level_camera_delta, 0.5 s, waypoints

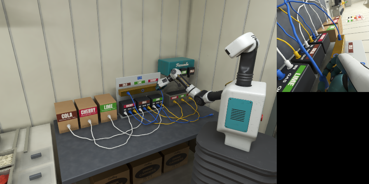R 184 545 1506, -29 79 53, -87 0 -48, 4, tips 18 33 107, 19 59 108, 7 45 62, -10 43 55, -22 42 51. Base. Camera 753, 0 35 94, 100 0 0

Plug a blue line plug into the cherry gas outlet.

R496503510496498498496t500507496i501491494m500500500r500500500l500500500 B500500500
